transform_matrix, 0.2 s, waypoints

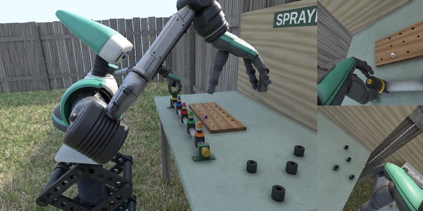R 452 -398 356, 1 0 -100, 100 0 1, 96, tips 15 -12 123, 21 106 124, 4 106 125, -13 107 122, -28 104 102. L 462 477 126, 2 -1 -100, -92 -39 -2, 41, tips 14 -18 125, 24 -74 126, 6 -74 126, -10 -40 61, -22 -41 54. Base. Camera 217 -891 485, 9 95 -31, 99 -11 -5
right matrix: -0.001 1.000 0.006 0.452 1.000 0.001 -0.003 -0.398 -0.003 0.006 -1.000 0.356; gripper: 0.096; thumb: 0.015 -0.012 0.123; index: 0.021 0.106 0.124; middle: 0.004 0.106 0.125; ring: -0.013 0.107 0.122; little: -0.028 0.104 0.102
left matrix: 0.391 -0.920 0.022 0.462 -0.920 -0.392 -0.013 0.477 0.021 -0.015 -1.000 0.126; gripper: 0.041; thumb: 0.014 -0.018 0.125; index: 0.024 -0.074 0.126; middle: 0.006 -0.074 0.126; ring: -0.010 -0.040 0.061; little: -0.022 -0.041 0.054
base: 0.000 0.000 0.000

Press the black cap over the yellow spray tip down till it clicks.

right matrix: -0.001 1.000 -0.001 0.453 1.000 0.001 0.001 -0.397 0.001 -0.001 -1.000 0.356
left matrix: 0.391 -0.920 0.022 0.461 -0.920 -0.392 -0.013 0.477 0.021 -0.015 -1.000 0.129; thumb: 0.015 -0.019 0.125; ring: -0.010 -0.040 0.062; little: -0.021 -0.039 0.059
base: 0.001 0.001 0.000
